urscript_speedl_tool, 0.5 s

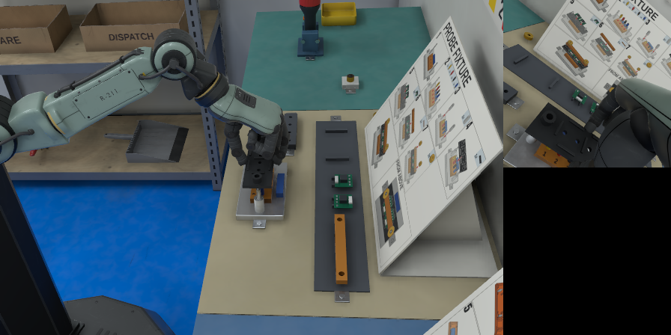R -35 679 888, 1 100 0, 100 -1 -10, 29, tips 20 23 148, 20 87 150, 8 54 76, -14 51 67. Camera 771, -5 62 78, 100 8 0

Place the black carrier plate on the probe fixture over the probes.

speedl(in_tool([-0.002, -0.001, 0.053, 0.01, 0.00, -0.01]), a=5)
rq_move(225)
set_thumb([0.000, 0.000, 0.000])
set_index([0.000, 0.000, 0.000])
set_middle([0.000, 0.000, 0.000])
set_ring([0.000, 0.000, 0.000])
